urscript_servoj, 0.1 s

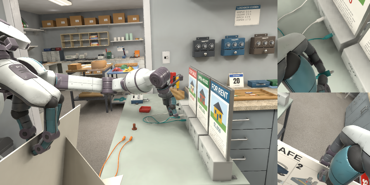R joints 1 85 63 128 87 -99 42, 490 -472 330, -13 1 -99, 98 -17 -13, 0, tips 21 44 152, 29 60 153, 4 62 153. L joints 102 33 -64 86 55 -104 138, 879 160 102, 25 -43 -87, -5 -90 43, 0, tips 25 -43 132, 27 -69 135, 9 -56 78. Torso joints 402. Base. Camera 706 -830 517, -2 97 -25, 100 1 -5
servoj([0.0204, 1.4876, 1.1078, 2.2358, 1.5170, -1.7273, 0.7299]) # right
rq_move(255) # right
set_thumb([0.021, 0.044, 0.152]) # right
set_index([0.029, 0.060, 0.153]) # right
set_middle([0.004, 0.062, 0.153]) # right
servoj([1.7763, 0.5738, -1.1110, 1.5075, 0.9578, -1.8065, 2.4167]) # left
rq_move(255) # left
set_thumb([0.025, -0.043, 0.132]) # left
set_index([0.027, -0.069, 0.135]) # left
set_middle([0.009, -0.056, 0.078]) # left
set_torso([0.402])
set_base([0.000, 0.000, 0.0000])

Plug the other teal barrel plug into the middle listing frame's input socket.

servoj([0.0217, 1.4889, 1.1093, 2.2355, 1.5192, -1.7292, 0.7306]) # right
set_thumb([0.023, 0.072, 0.141]) # right
set_index([0.029, 0.041, 0.143]) # right
set_middle([0.006, 0.053, 0.148]) # right
servoj([1.7322, 0.5255, -1.1121, 1.5114, 0.9514, -1.7607, 2.4989]) # left
set_thumb([0.027, -0.052, 0.128]) # left
set_index([0.028, -0.061, 0.131]) # left
set_base([0.000, 0.000, -0.0001])
